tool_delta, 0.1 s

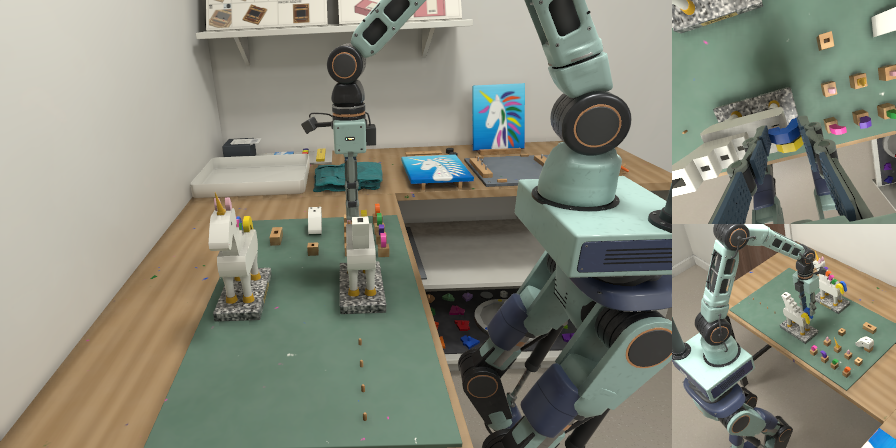R 17 368 889, 0 100 0, 1 0 100, 37. Base. Camera 547, -2 42 91, 100 4 0

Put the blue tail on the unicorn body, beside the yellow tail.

R500500505500500500494
